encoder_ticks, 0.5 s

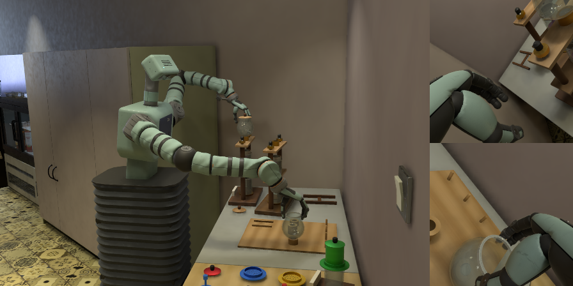R joints 65 50 -50 50 87 -55 17, 688 -364 114, 0 0 -100, 99 12 0, 51, tips 13 6 105, 18 69 105, 3 68 105. L joints 46 127 -35 127 126 -49 27, 397 360 344, -1 0 -100, -97 25 1, 38, tips 13 -14 105, 18 -64 105, 3 -64 105. Torso joints 243. Base. Camera 736 -1928 697, -20 96 -20, 98 20 -3
2783,2621,1477,2615,3038,1418,2244,51,13,6,105,18,69,105,3,68,105,2576,3495,1650,3497,3478,1490,2359,38,13,-14,105,18,-64,105,3,-64,105,243,0,0,2048

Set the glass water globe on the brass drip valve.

2838,2666,1484,2700,3056,1310,2345,36,14,24,103,17,58,104,3,61,104,2576,3496,1649,3497,3478,1491,2358,38,13,-14,105,18,-64,105,3,-63,105,243,0,0,2048
